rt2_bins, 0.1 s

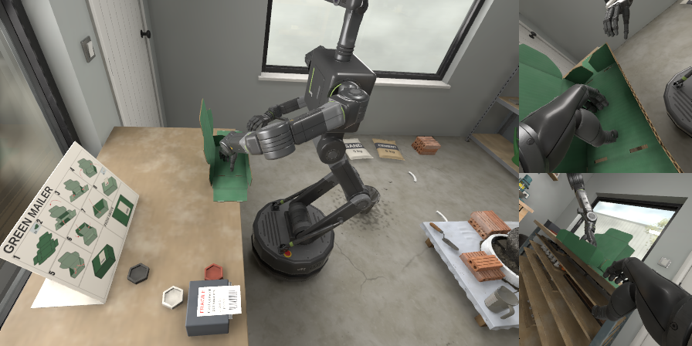R 272 -235 793, 52 57 -64, 43 48 77, 62, tips 15 8 124, 21 85 125, 4 86 125, -13 86 121, -27 88 109. L 411 57 818, 1 0 -100, -9 100 0, 52, tips 15 -13 125, 21 -80 125, 4 -80 125, -12 -81 122, -27 -83 109. Base. Camera 448 1030 1624, -13 -74 -66, -99 10 9

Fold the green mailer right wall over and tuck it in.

0 132 127 114 130 126 127 88 128 128 128 128 128 128 128 128 128 128 128 128 128 128 128 128 128 128 128 128 128 109 128 128 128 128 128 128 128 128 128 128 128 128 128 128 128 128 128 128
